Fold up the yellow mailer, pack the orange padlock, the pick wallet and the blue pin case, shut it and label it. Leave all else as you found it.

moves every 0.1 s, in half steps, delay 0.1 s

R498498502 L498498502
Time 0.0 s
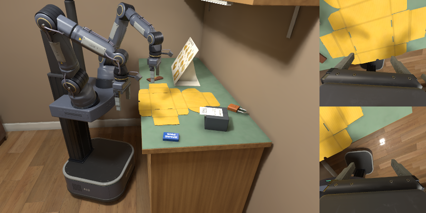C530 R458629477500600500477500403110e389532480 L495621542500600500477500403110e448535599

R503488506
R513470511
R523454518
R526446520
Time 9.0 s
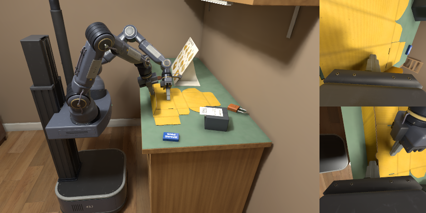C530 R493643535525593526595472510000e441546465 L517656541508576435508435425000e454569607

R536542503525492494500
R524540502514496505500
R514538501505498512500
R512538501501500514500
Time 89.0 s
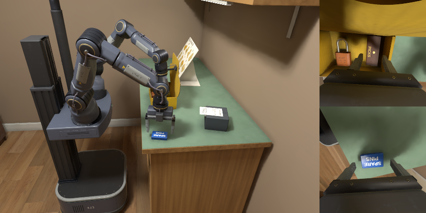C530 R503651450500600500599500490104e438548448 L509639528511599501512500401058e448556578

L472450596500500504500
L468474612500500504460
L466488620499500506469
L466492622499500506473
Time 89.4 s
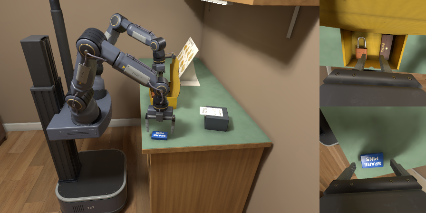C530 R503651450500600500599500490104e438548448 L504628546509600501511500401033e438549591

L466494620499500506500
L466494616499500506495
L468494616
L468494616499498506500
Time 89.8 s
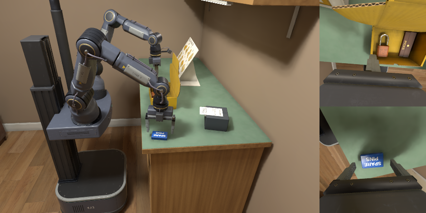C530 R503651450500600500599500490104e438548448 L497627572505600500511499401000e426545603

L469494610501498506500
L472494592501500506500
L478496570
L483496553500500502500
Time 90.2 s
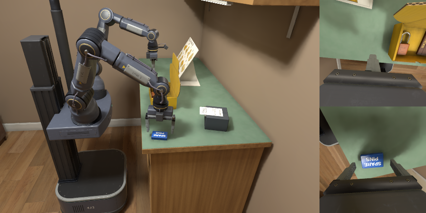C530 R503650450500600500599500490104e438548448 L491626594501600500512500401000e417544610

L492498527
L497498510
hold
hold
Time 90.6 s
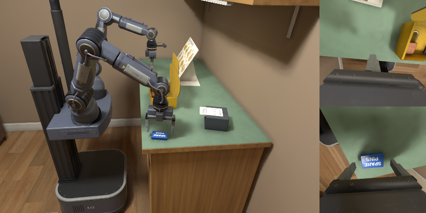C530 R503650450500600500599500490104e438548448 L489626601500600500512500401000e414544611

R496506500500498500500
R496512502
R496522502
R498526500500500500483 L498500500
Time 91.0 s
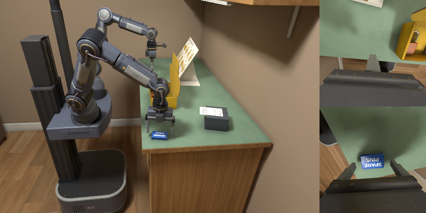C530 R503652450500600500600500491104e438549448 L489625601500600500512500401000e414544611

R498524500
R498516500
hold
hold
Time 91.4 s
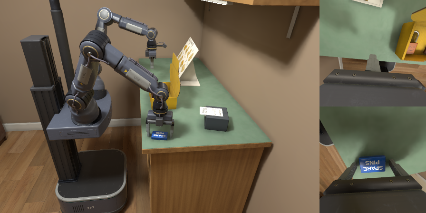C530 R503657450500600500600500491092e441550448 L489626601500600500512500401000e414544611

R498500502500500500460
R498500502500500500460
R498498500500500500460
R498498500500500500490
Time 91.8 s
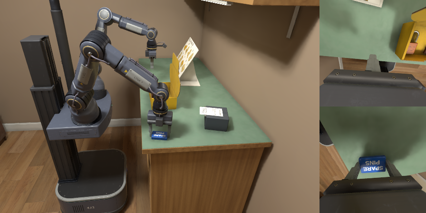C530 R503657450500600500600500491074e441550448 L489626601500600500512500401000e414544611

R498496500500500500490
R498488500500500498490
R498474500
R498454502
R500438502
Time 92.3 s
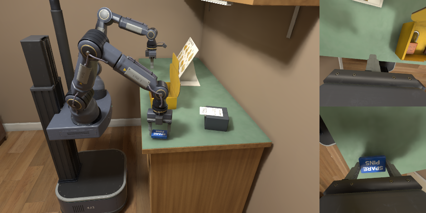C530 R503654450501600500600499491074e439549448 L489626601500600500512500401000e414544611

R498426500
R498424500
R498452500
R500482500
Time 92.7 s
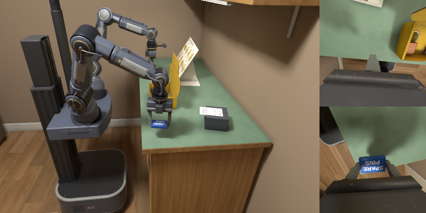C530 R503639450501600500600499491074e432546449 L489626601500600500512500401000e414544611

hold
hold
R498494528
R499490560500498500500
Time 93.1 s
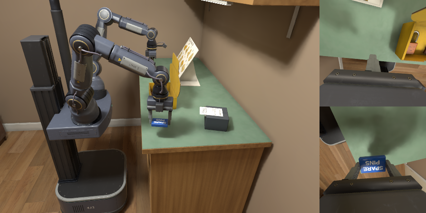C530 R503638451500600500600500491074e432545449 L489626601500600500512500401000e414544611

R499486588500496500500
R499484606500494502500
R498482612500492500500
R500482612500492500500
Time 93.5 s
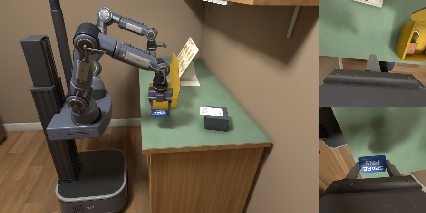C530 R503636470500600500600500494074e433545452 L489626601500600500512500401000e414544611

R498482614500492500500
R500482614500492500500
R500482612502492500500
R498482614502492500500
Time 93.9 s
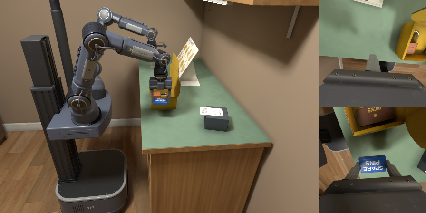C530 R503632495500600499600500500074e438545458 L489626601500600500512500401000e414544611

R499484610500492500500
R498484614500492500500
R500486614500492500500
R501490610502492498500
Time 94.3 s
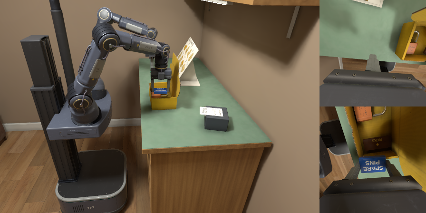C530 R503629519499600499600501506074e446547468 L489626601500600500512500401000e414544611

R499504600502492498500
R499518586502492500500
R499532554500494500500
R500536526
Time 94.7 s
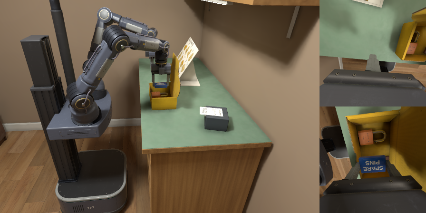C530 R504631539499600500599501512074e454551481 L489626601500600500512500401000e414544611

R497524508
R498508502
hold
hold
hold
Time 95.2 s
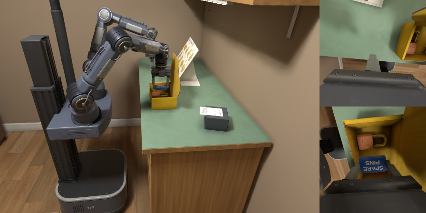C530 R504635542500600500599500512074e456553484 L489626601500600500512500401000e414544611

hold
R498498498
R498498496
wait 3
R498526500
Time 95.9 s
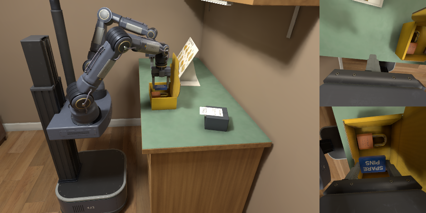C530 R504635541500600500599500512074e456553484 L489626601500600500512500401000e414544611

R498556500
R498572498
R498570498
R498558498
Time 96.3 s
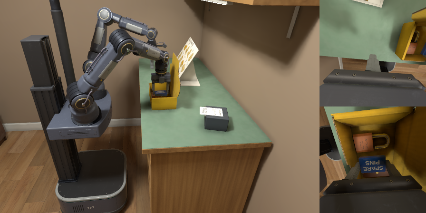C530 R504647541500600500599500512074e459555485 L489626601500600500512500401000e414544611

R498542498
R498526498
R500516500500500500510
hold
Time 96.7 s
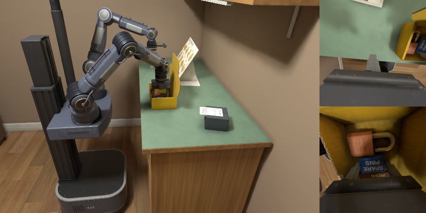C530 R504656541500600500599500512074e462558487 L489626601500600500512500401000e414544611

hold
hold
hold
hold
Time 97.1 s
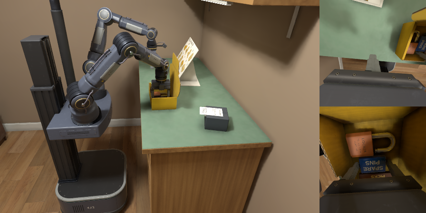C530 R504656541500600500599500512084e462559488 L489626601500600500512500401000e414544611

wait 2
R498488498 L526494500494510496519
R498474498 L556488505487522493539
R498454500 L582484507479536488500e554532527
R498440500 L600482506471546486540
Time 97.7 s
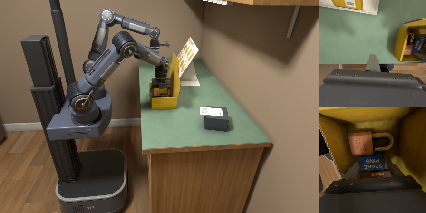C530 R504653541500600500599500512084e462558487 L497624602503600493501493400000e418545612

R498426500 L608480505469550483540
R498422498500500500489 L604480499469550481537
R496426498 L593478488469550481500
R498438498500500500477 L574482476469548481500
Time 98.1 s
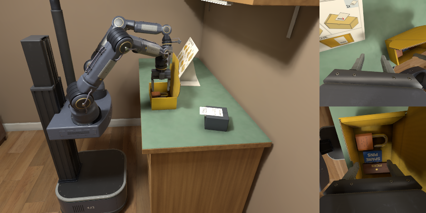C530 R504638541500600500599500512084e457553485 L519620603508595469464474411056e434557619

R498442500 L549486464475540484500
R498444498500500500468 L523492460483528489500
R496440498 L507494470491516493500
R498442498500500500485
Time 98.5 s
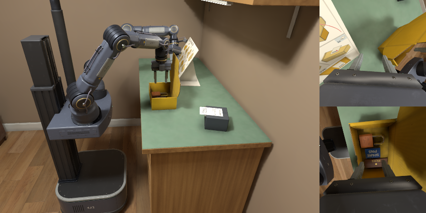C530 R504625541500600500599500512049e454551483 L529618596506587452439465429057e446569620

R498444498
R498444498500500500488 L498498498
R500444498502506500500
R502442496504514502488
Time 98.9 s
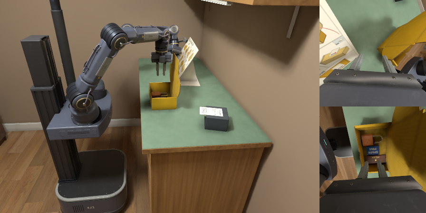C530 R504613541500600500599500512025e451549483 L529618596506587451438465429057e446569620

R502444496508532505500
R504444496514552505493
R508444495516560505500
R511444491515562507495
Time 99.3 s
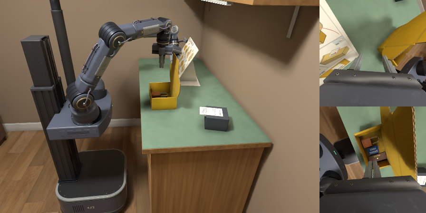C530 R505601541498600508599503484003e449548482 L529618596506587451439465429057e446569620

R517448489515562507500
R521450486517562508500
R528456480517562508500
R534462479515560507500
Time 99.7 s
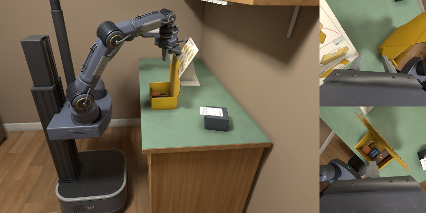C530 R509590538499598521581513443000e448547480 L529618596506587451439465429057e446569620

R542468479515562507500
R546474482515562507500
R545484488515562507500
R543494494515560507500
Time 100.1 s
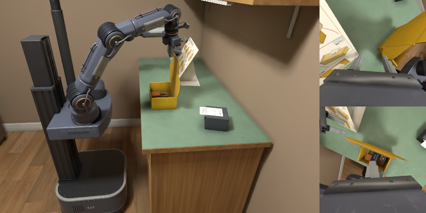C530 R519584535505595531546525415000e449547479 L529618596506587451439465429057e446569620

R534502499514546505500
R524504500510532503500
R510502501
R502500498500504500500
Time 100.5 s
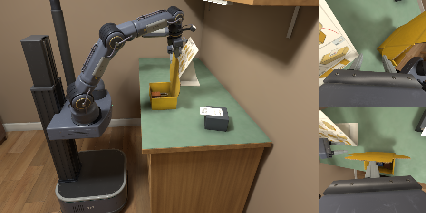C530 R526584534512592536518534408000e450548479 L529618596506587451439465429057e446569620

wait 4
R496498500 L498498498
hold
hold
hold
R496504500 L498498498
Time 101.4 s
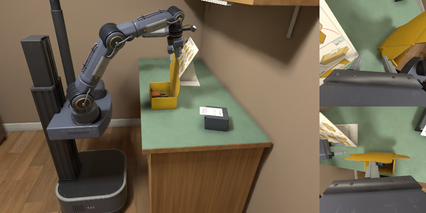C530 R526584535512593536517534407000e450548479 L529618595506587451439465429057e446569620

R496508498
R496510498
R496510498
R488506499
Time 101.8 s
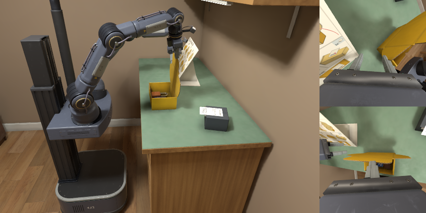C530 R525586534512593536517534407000e450548479 L529618595506587451439465429057e446569620

R480506496
R468510495
R458516494500500500500
R450530494500500496500
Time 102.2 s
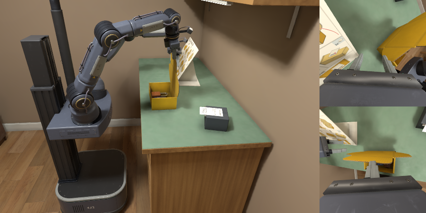C530 R521587534513592536518534408000e446546476 L529618595506587451439465429057e446569620

R448546494501500492500
R454566494499500486500
R466580495500500480500
R480568496502500476500
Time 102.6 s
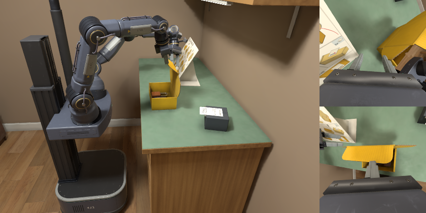C530 R511595533521590537520533408000e435541468 L529618595506587451439465429057e447569620

R488558497502500478500
R498550500501500484500 L496496500
R504540500501500490500
R498504500500500500500
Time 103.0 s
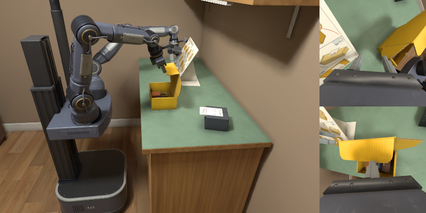C530 R510607533534586539525532409000e428540464 L529618595506587451439465429057e447569620

R488468497499500508500
R486440497499500514500
R493436491497500516516
R509450463497494512500
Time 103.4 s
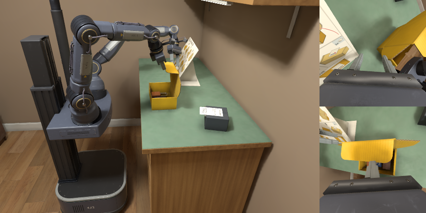C530 R508600532528588538523533408000e428539464 L529618595506587451439465429057e446569620

R526468428500488504532
R542484403502478500500
R551496396502468500540
R561514399502464500539
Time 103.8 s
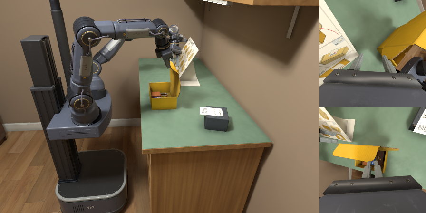C530 R515594517520589541533533412016e430541462 L529618595506587451439465429057e446569620

R566532409502466498535
R569550422502466498500
R572562434502464498500
R564570461502464498500
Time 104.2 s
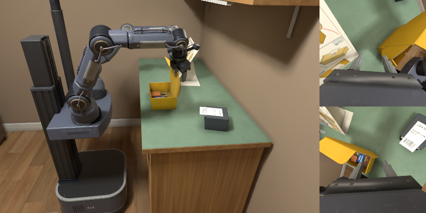C530 R530602498509588546554535424058e444548459 L529618595506587451439465429057e446569620

R549572486502464498500
R530562507502464498500
R515544513502468498500
R505526510502480498500
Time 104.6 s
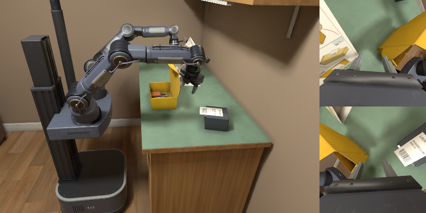C530 R539616496497587549573536442058e461561459 L529618595506587451439465429057e446569620

hold
hold
hold
hold
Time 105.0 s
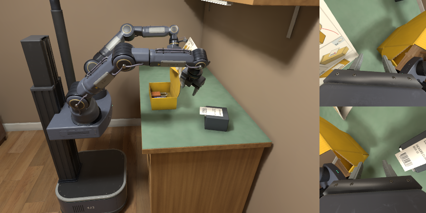C530 R540618496494587549576536446058e465564460 L529618595506587451439465429057e446569620

hold
R500498502
hold
hold
R498498500
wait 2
R488498505498500500500 L487498491
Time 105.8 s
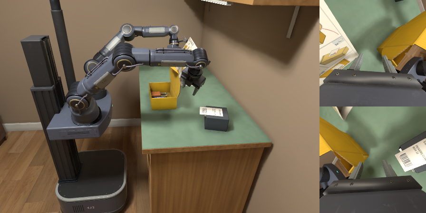C530 R540618497494587549576536446058e465564460 L529618595506587451439465429057e446569620

R477498510 L477498484
R471498508498498500500 L471496486502500502500
R470498501498500502500 L471498491502500504500
R462498503494500505500 L465498487503500508500
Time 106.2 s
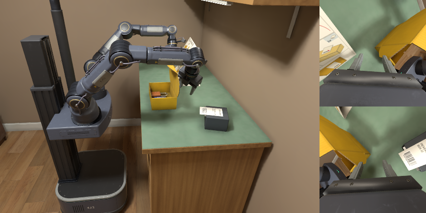C530 R536618498494588548577535446058e462561460 L524618593505588452439465429057e443566620

R453498508491500509500 L455498482507498511500
R446498516489508509500 L450498472509492511500
R442500521489516507500 L447500465509484511500
R446500525487524507500 L453500462509476509500
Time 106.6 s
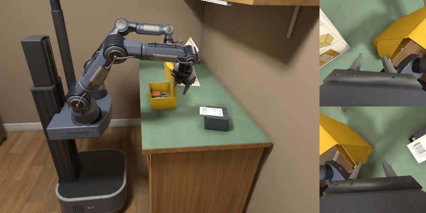C530 R527618499491590542572535440058e456556460 L515618590501590457444465425057e437560620

R454500524489526509500 L463500467509474509500
R475500516494518505500 L480500480505484506500
hold
L496498498
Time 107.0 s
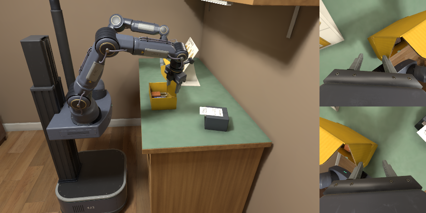C530 R519618503493593537561533428058e449550461 L509618584502593463457467416057e431554617

hold
R498498504500494498500 L498498496500504498500
R499498516499470486500 L503498484503528486500
R501498530500444472500 L509498471506556472500
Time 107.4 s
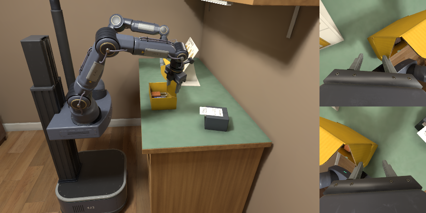C530 R519618504493593537565532431058e449550462 L509618584502593463454468417057e431554616

R505496541503424466500 L513496461505574466500
R508494543505416464500 L518494459505584466500
R508492545505412464500 L518492459505588466500
R502490544503408464500 L512490457505592464500
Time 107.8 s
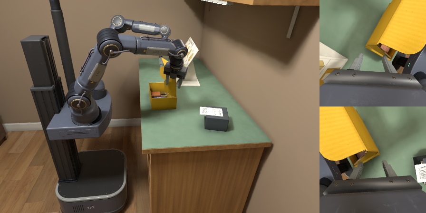C530 R521617512496593536597513478058e451551462 L513617576504594465412487455057e434556616

R483492539502406456500 L493492459508596456500
R465496529500410450500 L475494464510590451500e472492518
R457506514500442456500 L462506475510558459500
R460520503501482470500 L461520487507520470500
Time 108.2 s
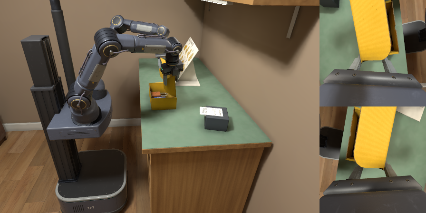C530 R517617519503594535589482542058e449550461 L511616568511594467403518518058e433556618

R464528497504498474500 L462530493504502474500
R470530493504500474500 L468532497502500474500
R474532494504500474500 L472534500502500476500
R478532494504502478500 L476534502502498478500
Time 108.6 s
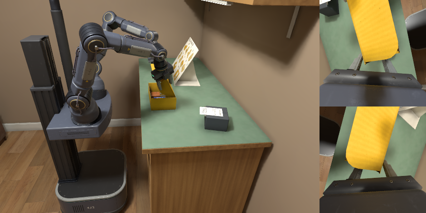C530 R510623519521591537581463545059e437545456 L504622567529591469410537523058e421550620

R483530492502502480500 L480534502502498480500
R487528493502500482500 L484530503502500482500
R492516497 L490518501
R498504498500500496500
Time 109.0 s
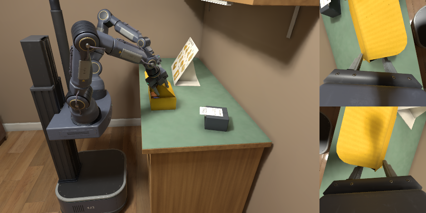C530 R507629517533586539576451543059e431543454 L500629567542586470416550524058e413547619

L500502502
R498498500
R498498502
L500488504502498502500
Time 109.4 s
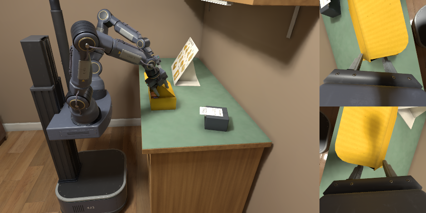C530 R507629517534586539575450543058e430543454 L500629567542586470416549524058e413547619

L499458508503494508500
L497426506506490519520
L494408496511482537500
L490412473516474552539
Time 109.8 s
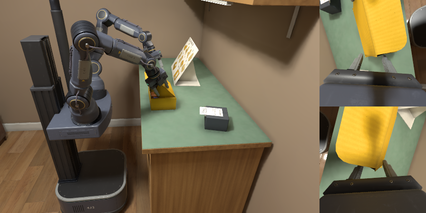C530 R507629517534586539575450543059e430543454 L500618568535590475411540521057e412546618

L488442433517472558500
L484480404519470558533
L484516406519472556500
L484536424518474554500
